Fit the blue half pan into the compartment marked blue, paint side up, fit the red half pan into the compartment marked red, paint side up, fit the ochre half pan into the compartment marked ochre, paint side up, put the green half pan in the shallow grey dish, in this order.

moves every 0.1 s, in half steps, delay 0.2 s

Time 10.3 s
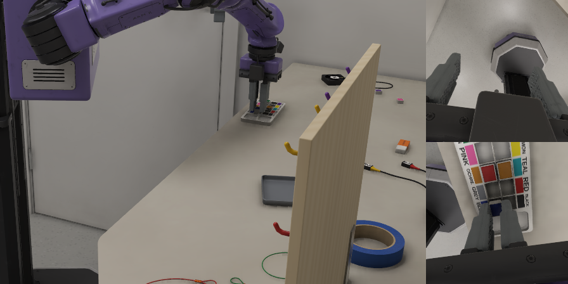C522 R537643654500600500594500467015e498554587 L510600715500600500510500401094e441514679

R500506500
R500508500
R500510500
R500508500
R500506500
hold
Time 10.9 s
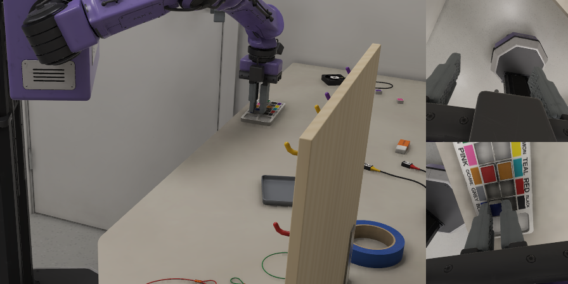C522 R537644654500600500594500467015e498555588 L510600715500600500510500401094e441514679

hold
hold
R500500500500500500515
hold
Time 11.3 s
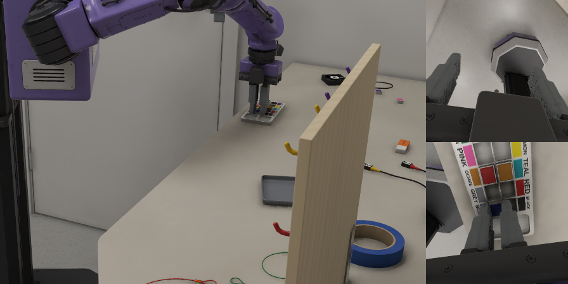C522 R537645654500600500594500467015e498556588 L510600715500600500510500401094e441514679

hold
hold
R500494500
R500486500
R501480503500484500500
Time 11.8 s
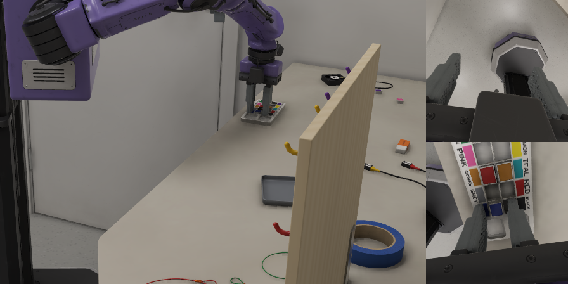C522 R537645654500600500594500467030e498556588 L510600715500600500510500401094e441514679

R502478510500458500500
R502480517500430500500
R504480522500414500500
R505484525500406500500
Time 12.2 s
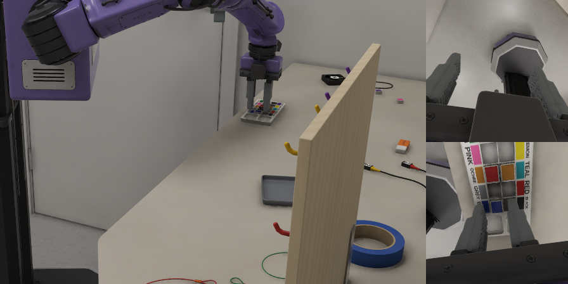C522 R538641655500600500599500484030e498555588 L510600715500600500510500401094e441514679

R506486528500404500500
R504490527500402500500
R505492525500402500500
R506496523500402500500
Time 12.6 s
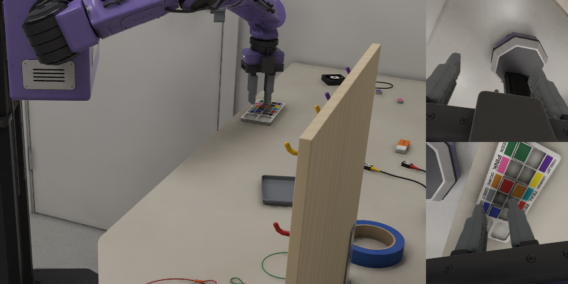C522 R539639659500600500593500538030e498557591 L510600715500600500510500401094e441514679

R503500524500402500500e498510526
R504502522500406500500
R504502522500414500500
R502502517500434500500
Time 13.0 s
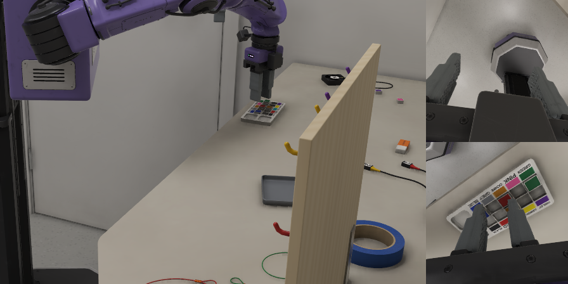C522 R539639663500600500559500581030e498559595 L510600715500600500510500401094e441514679

hold
R501502503500484500500
hold
hold
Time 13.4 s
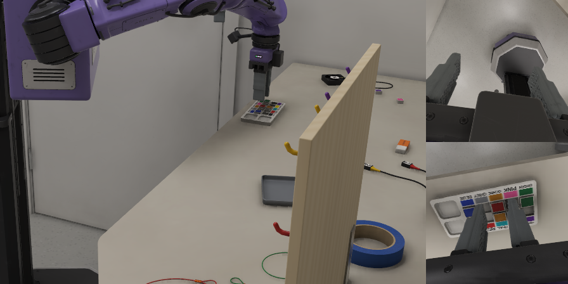C522 R540639665500600500533500594030e498560597 L510600715500600500510500401094e441514679

hold
R500512500
R500526500
R500532500
R500530500
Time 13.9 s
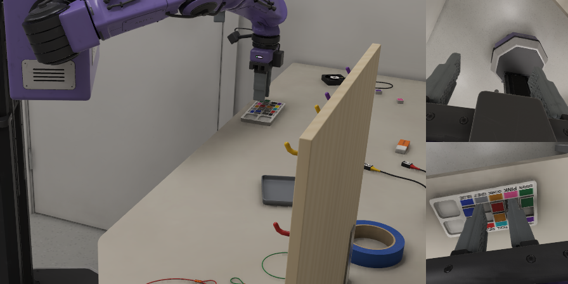C522 R540640665500600500533500594030e498561597 L510600715500600500510500401094e441514679

hold
R498510499
hold
hold
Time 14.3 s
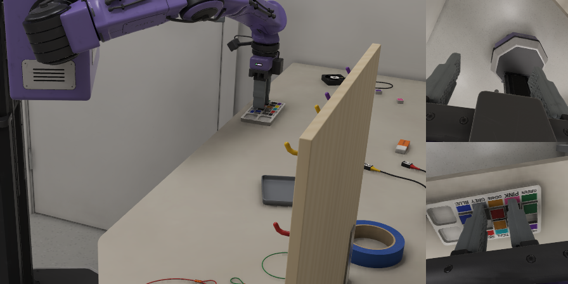C522 R540644665500600500533500594030e499563597 L510600715500600500510500401094e441514679

hold
R500498500501498498470
hold
hold
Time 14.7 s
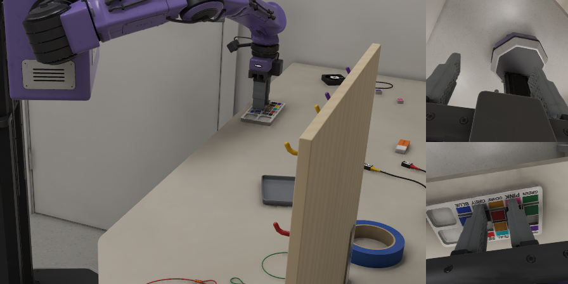C522 R540645665500600500533500594028e499563597 L510600715500600500510500401094e441514679

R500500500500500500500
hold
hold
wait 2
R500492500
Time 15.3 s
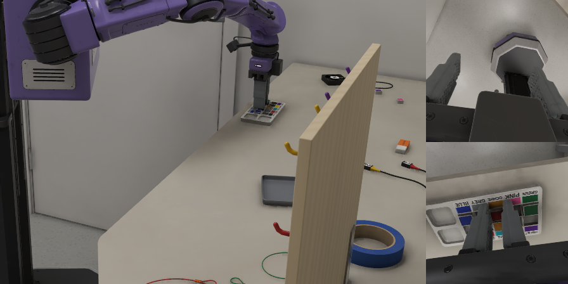C522 R540644665500600500532500595018e499563597 L510600715500600500510500401094e441514679

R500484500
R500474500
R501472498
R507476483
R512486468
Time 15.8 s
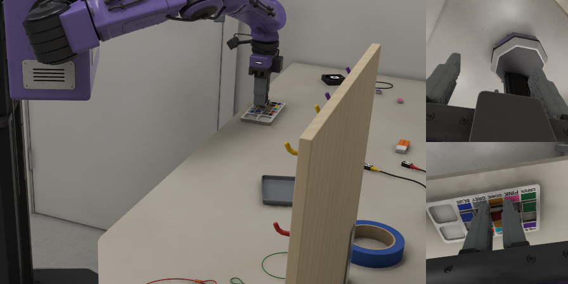C522 R540641665500600500532500595018e498561596 L510600715500600500510500401094e441514679

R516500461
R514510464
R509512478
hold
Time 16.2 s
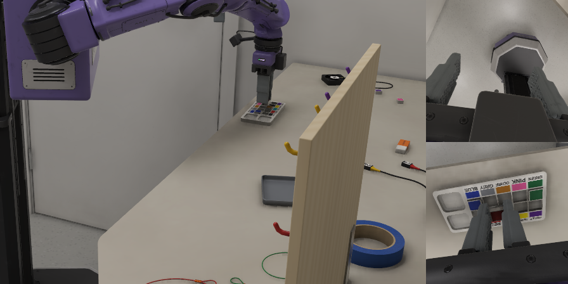C522 R542640660500600500532500595018e499560592 L510600715500600500510500401094e441514679

hold
hold
hold
R498502499
R498506499
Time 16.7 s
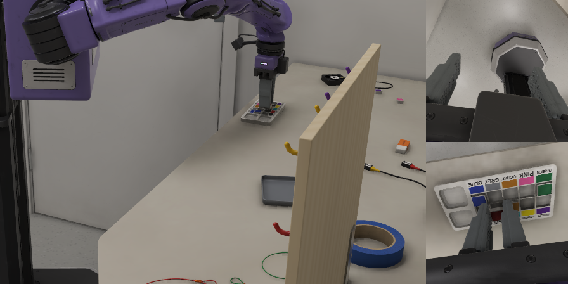C522 R542641659500600500532500595018e499560591 L510600715500600500510500401094e441514679

R497508501
R500510500
R500510500
R500510500
R500508500
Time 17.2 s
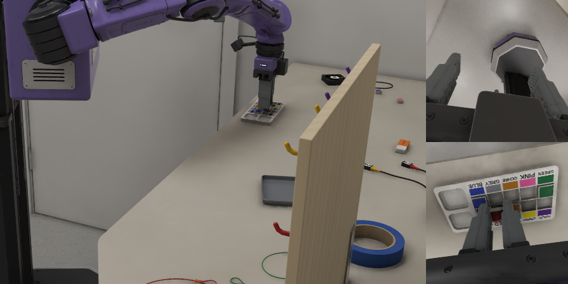C522 R542642659500600500532500595018e500561591 L510600715500600500510500401094e441514679

hold
R500502500
hold
hold
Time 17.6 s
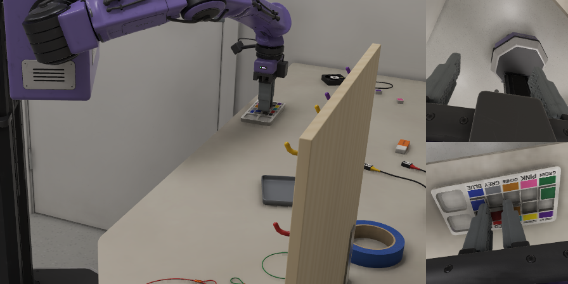C522 R542644659500600500532500595018e500562591 L510600715500600500510500401094e441514679

R500500500500502500512
hold
hold
hold
R498496499
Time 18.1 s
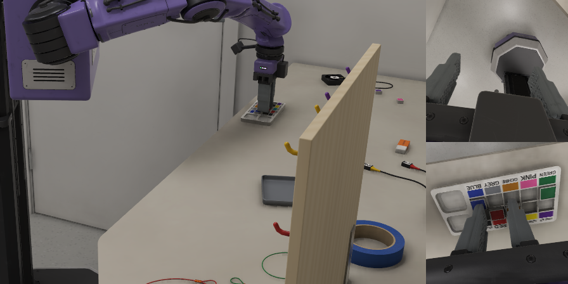C522 R542644659500600500533500594030e500562592 L510600715500600500510500401094e441514679

R498486499
R501480503500514500500
R503480506500540500500
R506484510500568500500
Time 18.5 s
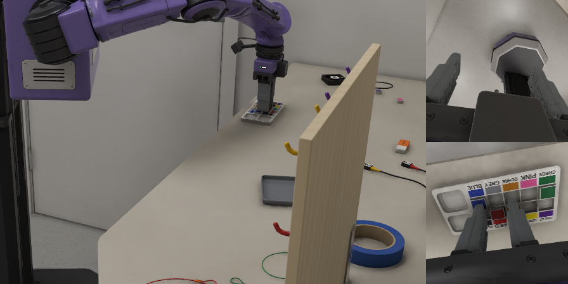C522 R542642659500600500534500594030e499561591 L510600715500600500510500401094e441514679

R508488511500586500500e493494517
R508490511500594500500e493494521
R507490513500598500500
R507494513500598500500
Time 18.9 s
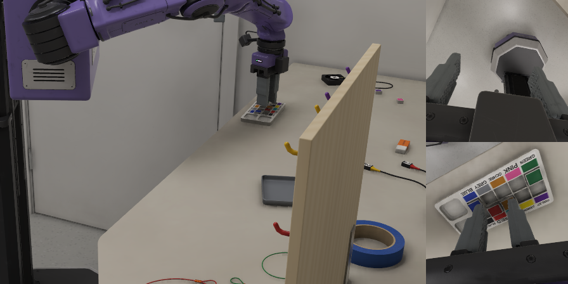C522 R543640660500600500570500572030e499560594 L510600715500600500510500401094e441514679

R507494513500598500500
R510498512500598500500
R508500511500598500500
R508500511500594500500
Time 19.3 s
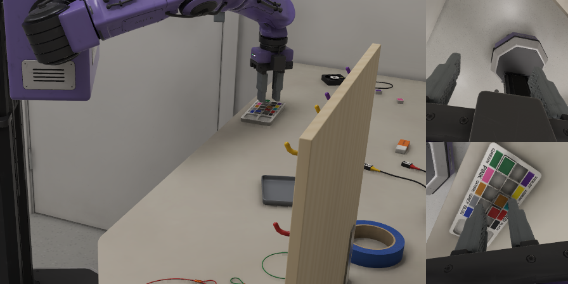C522 R545639662500600500597500523030e498560597 L510600715500600500510500401094e441514679

R506502510500584500500
R505502507500564500500
R503502504501538498500
hold
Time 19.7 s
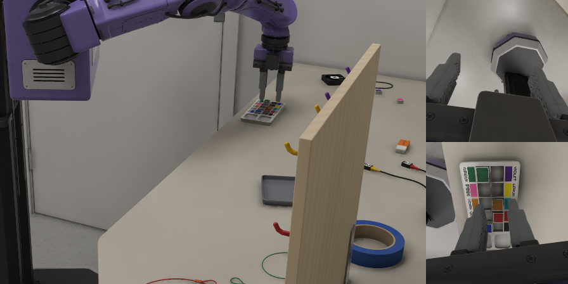C522 R546639664499600500597501474030e497562600 L510600715500600500510500401094e441514679

hold
R500498500
R500498500500500500500
R500500500
R500512500
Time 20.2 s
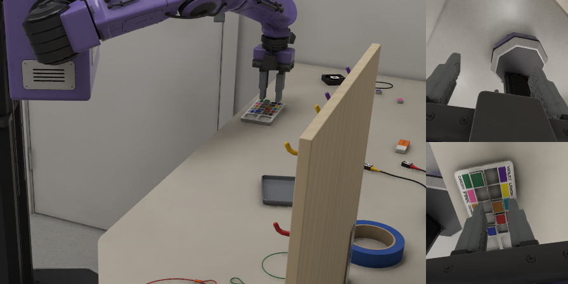C522 R546639664500600500595500467030e497562599 L510600715500600500510500401094e441514679

R500524500
R500532500
R500530500
hold
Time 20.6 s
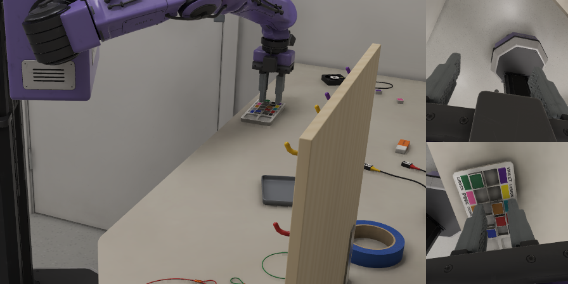C522 R546642664500600500594500467030e498563600 L510600715500600500510500401094e441514679

hold
hold
R498500499500500500470
hold
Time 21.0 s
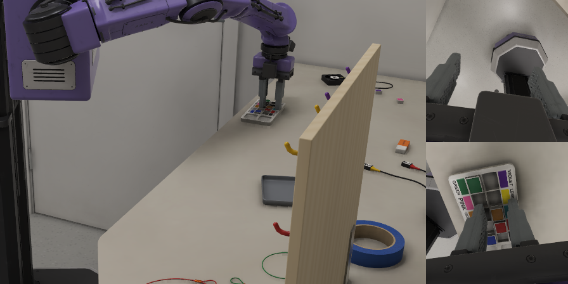C522 R546644664500600500595500467030e498565600 L510600715500600500510500401094e441514679

hold
R500500500
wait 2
R500492500
R500484500
R500474500
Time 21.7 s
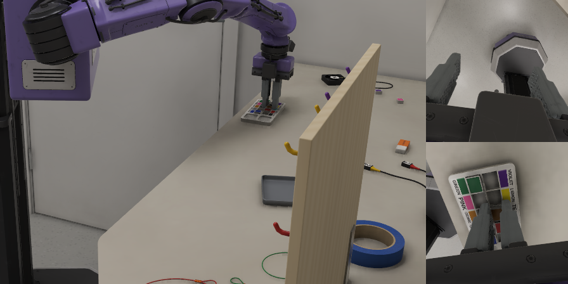C522 R546644664500600500595500467015e498565600 L510600715500600500510500401094e441514679

R497472501
R489478503
R478488507e495480502
R476500508
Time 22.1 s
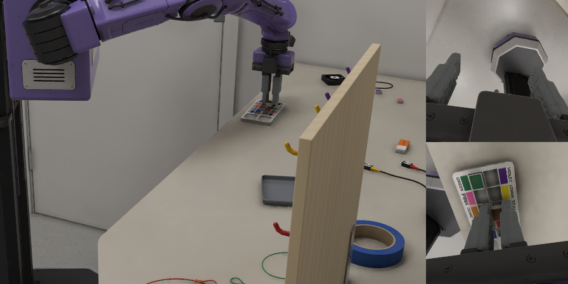C522 R545640664500600500595500467015e498562599 L510600715500600500510500401094e441514679

R478510507
R484510505
hold
R497502501
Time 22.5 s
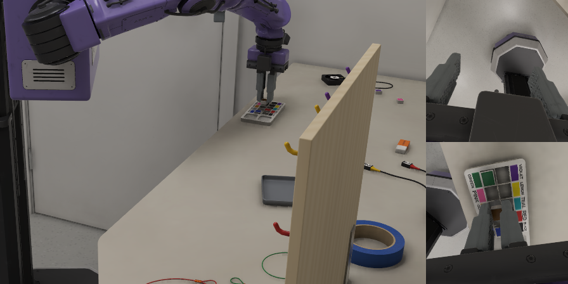C522 R542641666500600500595500467015e497560599 L510600715500600500510500401094e441514679

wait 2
R500502500
R502506501
R502510501
R500512500
R500514500
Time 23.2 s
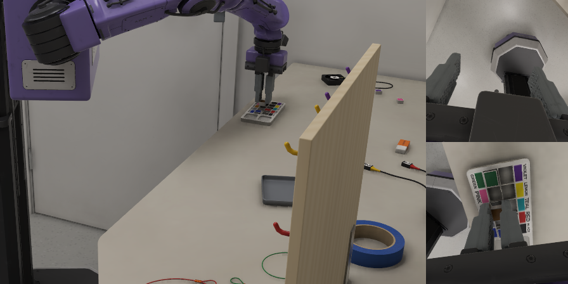C522 R541642666500600500595500467015e497561600 L510600715500600500510500401094e441514679

R498514499
R500512500
R500506500
hold
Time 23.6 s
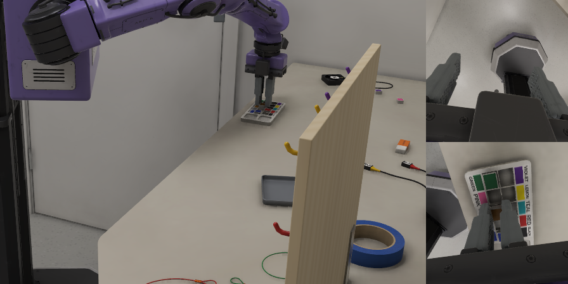C522 R541644666500600500595500467015e497562600 L510600715500600500510500401094e441514679

hold
R500500500500500500515
hold
hold
hold
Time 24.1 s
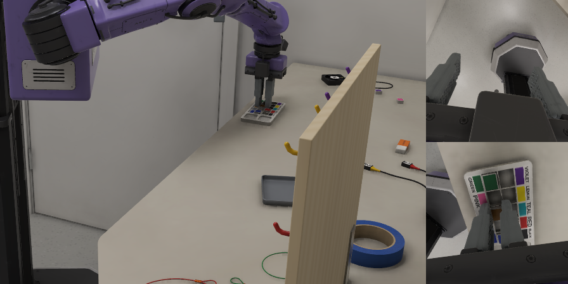C522 R542645666500600500595500467030e497562600 L510600715500600500510500401094e441514679

R500496500
R500486500
R503476511
R510466528
R515470544
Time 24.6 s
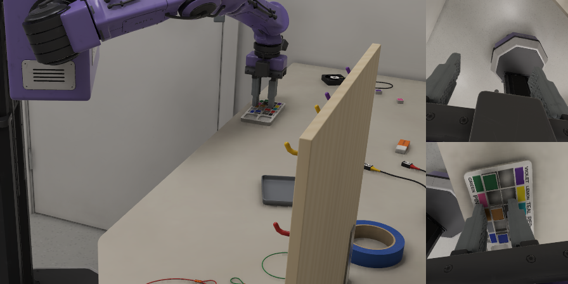C522 R542644666500600500595500467030e497562600 L510600715500600500510500401094e441514679

R518480552
R514492546
hold
hold
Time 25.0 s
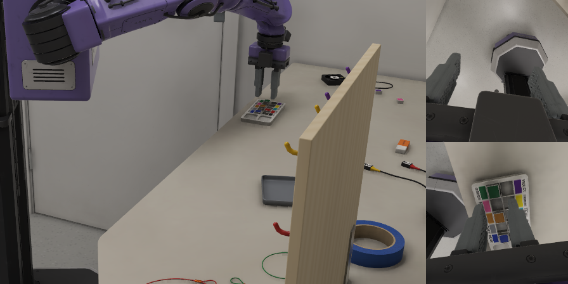C522 R544639673500600500594500467030e495566608 L510600715500600500510500401094e441514679

hold
hold
hold
R500514500
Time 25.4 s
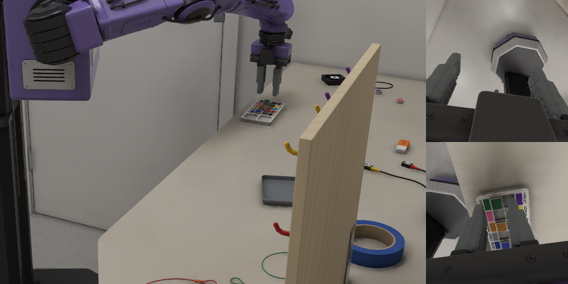C522 R545639675500600500595500467030e494567610 L510600715500600500510500401094e441514679

R500526500
R498534499
R500530500
hold
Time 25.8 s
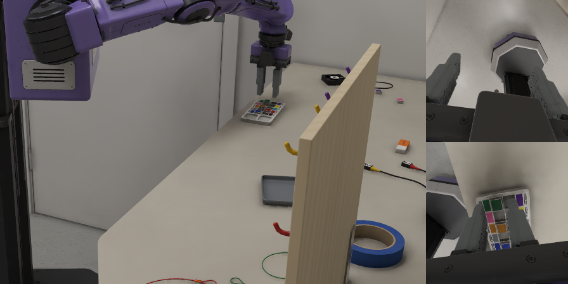C522 R545641675500600500595500467030e494569610 L510600715500600500510500401094e441514679

hold
R500502500
R500500500500500500470
hold
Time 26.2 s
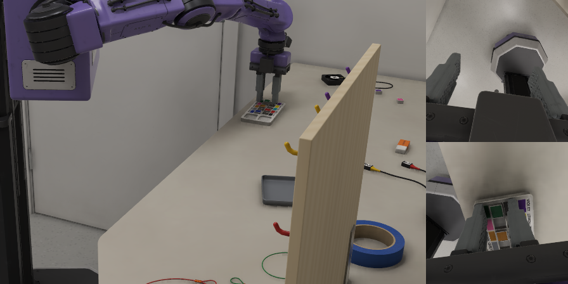C522 R545645675500600500595500467030e494570611 L510600715500600500510500401094e441514679

R500500500
hold
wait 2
R500492500
R500484500
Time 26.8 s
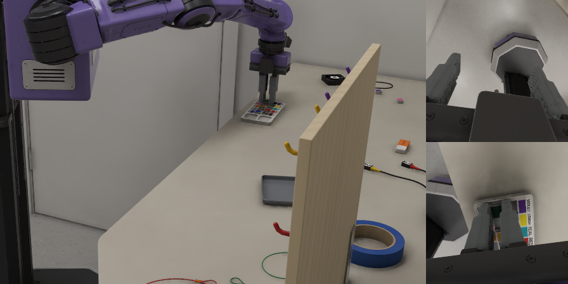C522 R545645675500600500595500467015e494570611 L510600715500600500510500401094e441514679

R500474500
R499466497
R499446493
R499430479
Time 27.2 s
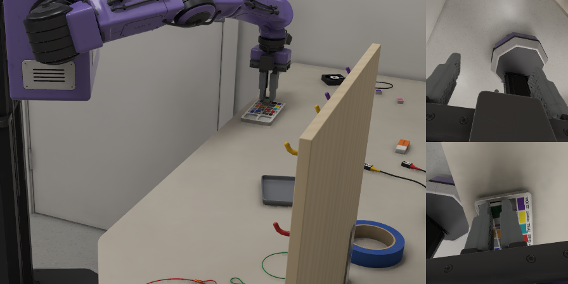C522 R545641675500600500595500467015e494568610 L510600715500600500510500401094e441514679

R501424446
R498434409e509414408
R497450377
R495464362
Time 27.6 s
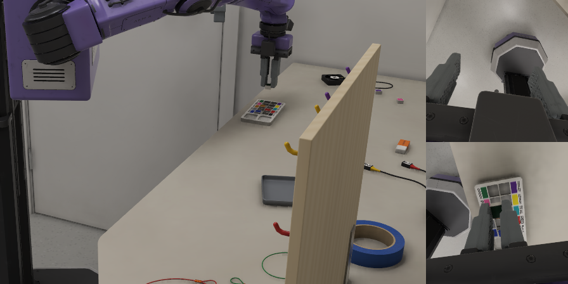C522 R545630668501600500595499467015e495558602 L510600715500600500510500401094e441514679

R496474356
R496478356
R496480356
R496484356
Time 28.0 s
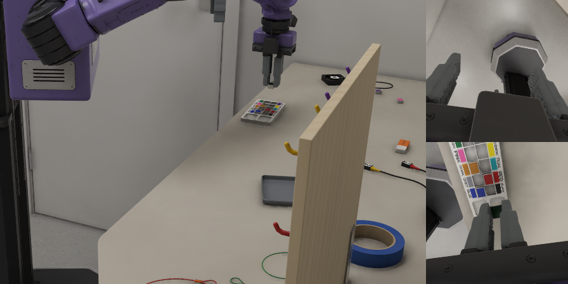C522 R544625646501600501595500467015e495547581 L510600715500600500510500401094e441514679

R496488356
R497494354e467480395
R497498354
R497504354
